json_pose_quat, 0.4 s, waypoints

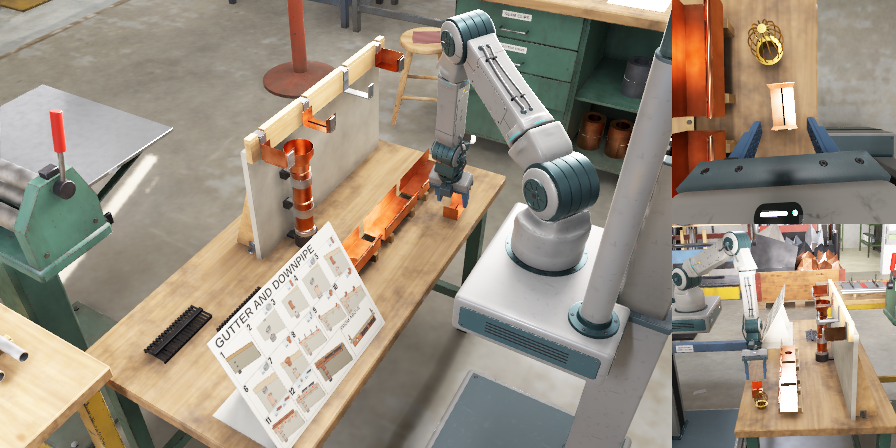R 400 -333 71, 3 -34 -94, -100 -7 0, 64. Base. Camera -133 1072 1211, 43 -64 -64, -85 -53 -4
{"arm": {"position": [0.400, -0.333, 0.071], "rotation": [0.119, 0.721, -0.670, 0.127], "gripper": 0.064}, "base": [0.000, 0.000, 0.000]}

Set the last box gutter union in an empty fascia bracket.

{"arm": {"position": [0.401, -0.334, 0.017]}}
